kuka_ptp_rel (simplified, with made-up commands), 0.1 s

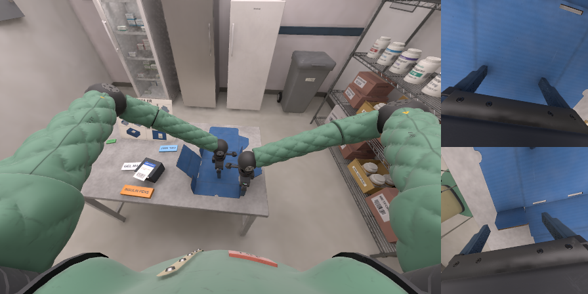R joints 82 40 -122 125 61 -65 9, 514 -119 82, -1 0 -100, 100 -9 -1, 110. L joints 85 19 -127 100 75 -53 -8, 652 2 15, 0 0 -100, -100 9 0, 110. Torso joints 857. Base. Head 0 49. Camera 144 -1 813, 65 0 -76, 0 -100 0

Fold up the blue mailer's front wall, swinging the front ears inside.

R: PTP_REL {A1 -0.02, A2 -0.09, A3 0.16, A4 -0.64, A5 0.22, A6 0.12, A7 -0.62}
L: PTP_REL {A1 -0.76, A2 0.24, A3 0.66, A4 -0.30, A5 -0.46, A6 -0.49, A7 -0.27}
L: GRIP(110.0)
SET_torso({t1 -1.1})
